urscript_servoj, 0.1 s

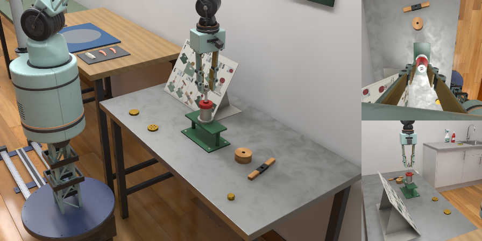R joints 49 37 111 0 32 -132, 500 -538 258, 0 0 -100, -99 12 0, 39. Torso joints 233. Camera -496 -1828 1030, 48 72 -50, 83 -56 -1
servoj([0.8549, 0.6481, 1.9352, 0.0072, 0.5602, -2.3097])
rq_move(199)
set_torso([0.233])

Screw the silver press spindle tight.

servoj([0.8546, 0.6484, 1.9342, 0.0051, 0.5620, -2.6772])
